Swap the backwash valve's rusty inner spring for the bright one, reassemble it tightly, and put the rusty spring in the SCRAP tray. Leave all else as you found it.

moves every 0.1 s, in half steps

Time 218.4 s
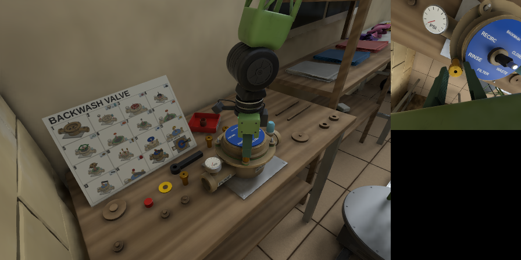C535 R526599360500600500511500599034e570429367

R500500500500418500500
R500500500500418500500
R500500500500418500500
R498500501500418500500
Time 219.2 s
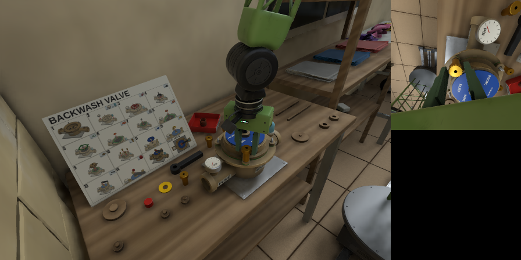C535 R526599360500600500409500542034e570429367

R500500500500418500500
R500500500500420500500
R500500500500420500500
R500500500500418500500
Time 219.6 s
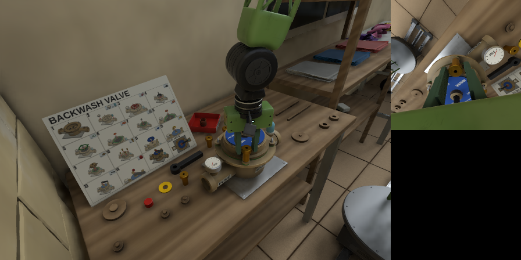C535 R526599360500600500402500482034e570429367

R500500500500418500500
R500500500500418500479
R500500500500462500500
R500500500500528500500
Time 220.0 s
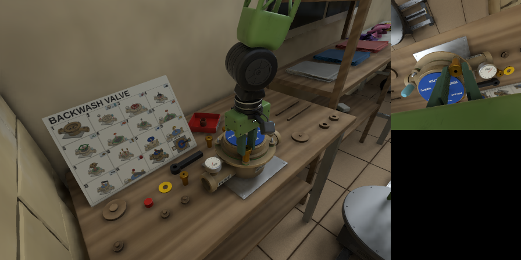C535 R526599360500600500415500447026e570430367

R500500500500570500500
R500500500500582500500
R500500500500582500500
R500500500500582500500
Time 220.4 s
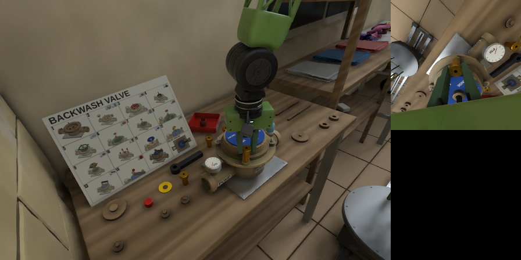C535 R526599360500600500400500505025e570429368

R500500500500582500500
R500498500500582500500
R500498500500582500500
R497498499502582499500
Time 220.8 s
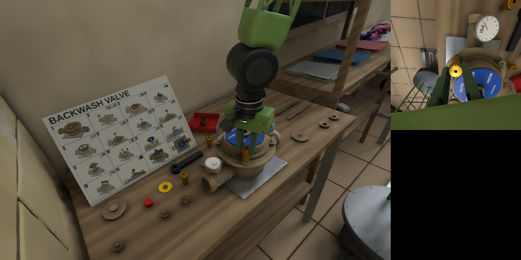C535 R526600360500600499422500562025e570429368

R497498499502582499500
R497498499500582500500
R498498501501582502500
R498498501501582502500
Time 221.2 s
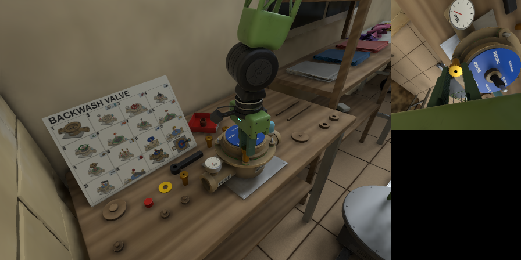C535 R526600360500600500472500596025e570430367

R498498501501582502500
R498498501501582502500
R498498501501582502500
R498498501500580500500
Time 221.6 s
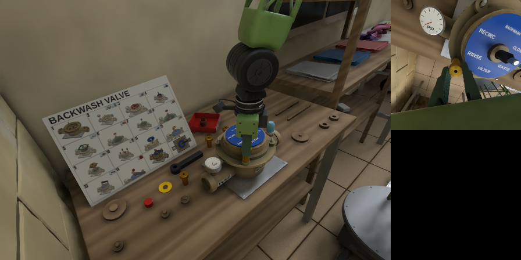C535 R526600360500600500533500594025e570429367

R498498501500580500500
R498498501500582500500
R498498501500582500500
R498498501500582500500
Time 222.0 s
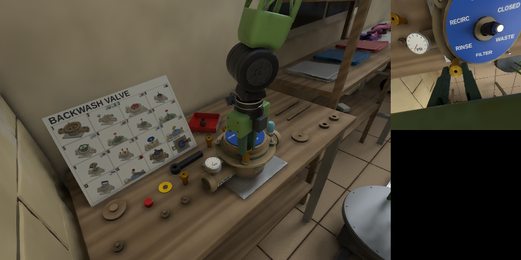C535 R526600360500600500582500558025e570429367

R499498503500582500500
R499498503500582500500
R499498503502574499500
R500500500500500500500
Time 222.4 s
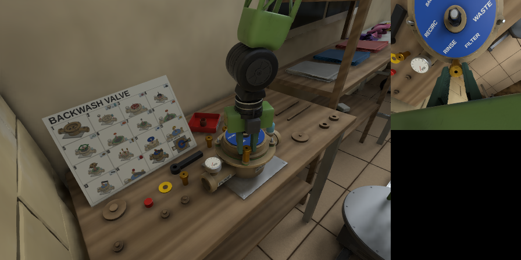C535 R526600360500600500599500511026e570430367

hold
hold
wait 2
R500500500500504500500
R500500500500530500500
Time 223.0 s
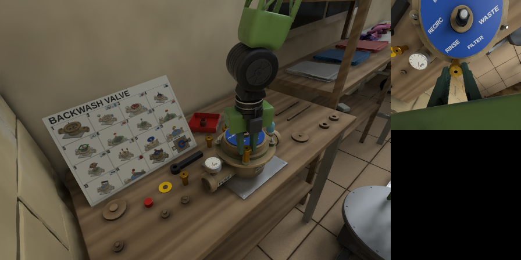C535 R526600360500600499598500520025e570429367

R500500500502560499500
R500500500502574499500
R500500500500572500510
R500500500500544500509
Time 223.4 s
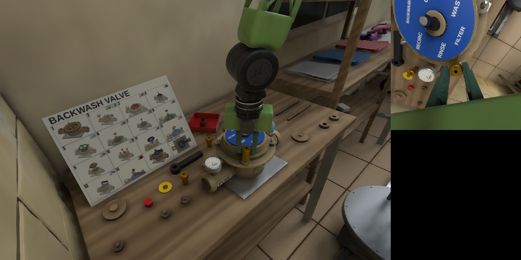C535 R526600360500600500596500471034e570430367

R500500500500516500500
hold
hold
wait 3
R500502500
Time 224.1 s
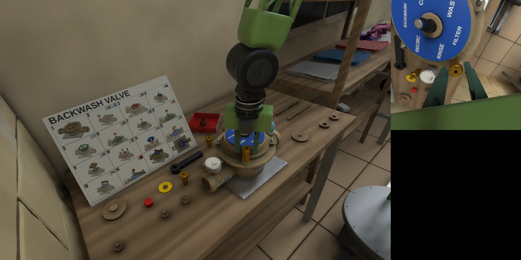C535 R526600360500600500595500468036e570430367

hold
hold
hold
R500484500
R500468500500496500504
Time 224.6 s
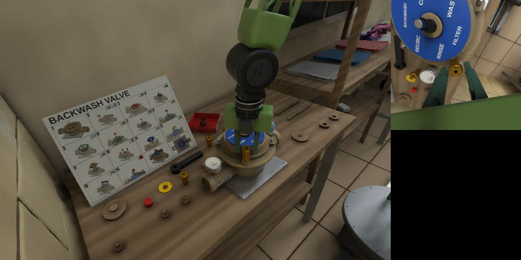C535 R526599360500600500595500468036e571429367

R494468501500478500500
R485480500500456500500
R469490503500440500500
R456494505500430500500
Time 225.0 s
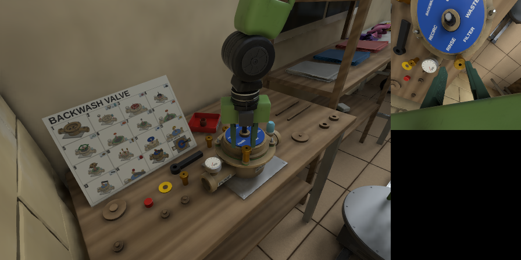C535 R523594360500600500600500497040e572426368

R443502506500426500500
R434510506500426500500
R430514506500426500500
R430516506500426500500
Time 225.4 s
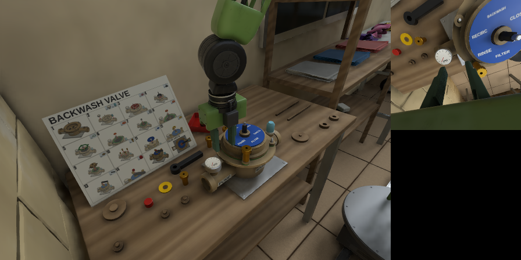C535 R509595361500600500586500551040e568433370

R433522507500424500500
R434524506500424500500
R434530506498426501500
R437534507499426503500
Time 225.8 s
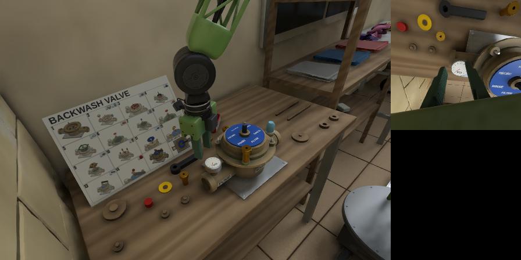C535 R494600362501600500545500589040e562444371

R440538508501426502500
R445542505500426500500
R452548505500424500500
R460550505499426503500
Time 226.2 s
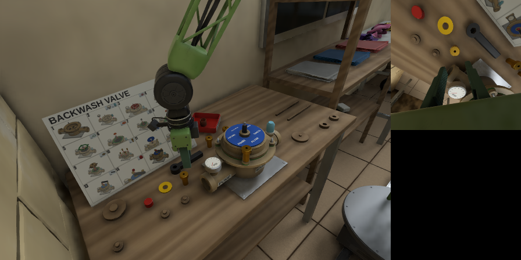C535 R482609364501600500489500599040e555457372

R477546502499436503500
R487540501500448500500
R496528500500468500500
R497516499
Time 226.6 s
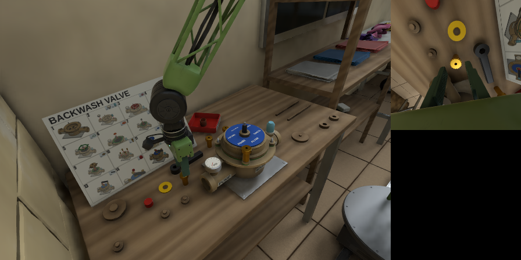C535 R479618364501600500453500588040e552466373

hold
R500502500
hold
hold
R502510499
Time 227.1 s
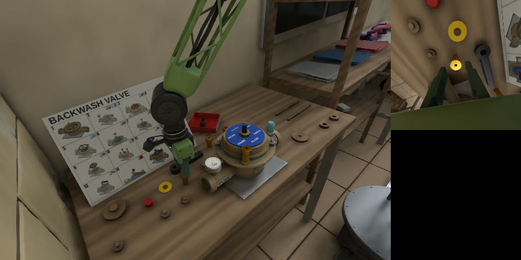C535 R479619364500600500452500588040e552467373

R502522499
R500530500
R500530500
R500522500
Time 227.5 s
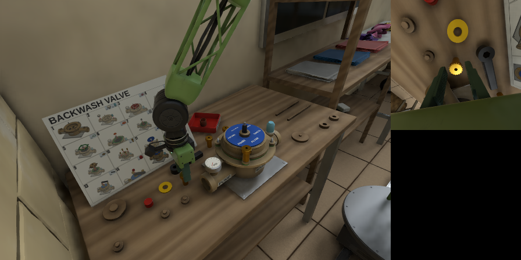C535 R479624364500600500452500588040e551471372

hold
hold
R500498500500500500481
hold
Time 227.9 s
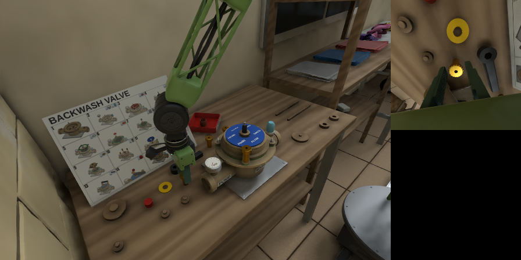C535 R479626364500600500452500588040e550472372

hold
hold
hold
hold
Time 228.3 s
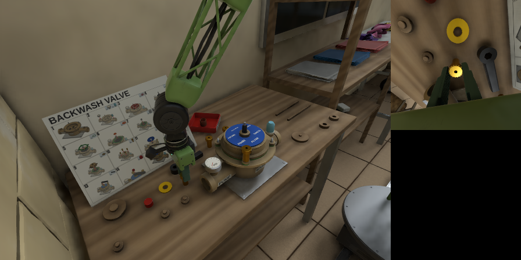C535 R479626364500600500452500588026e550472372

R500500500500500500493
hold
hold
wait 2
R500492500
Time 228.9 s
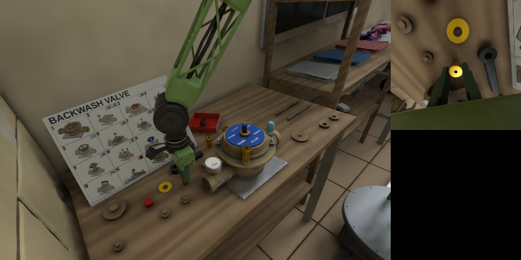C535 R479626364500600500452500588026e550472372

R501482502501496502500
R510462507500478500500
R522444514500456500500
R537430527500440500500
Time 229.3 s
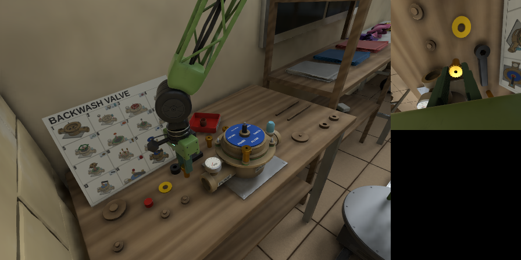C535 R482616366500600500434500575026e553464374

R552424536500430500500
R559426541499426498500
R562430544501426497500
R565434545502426499500
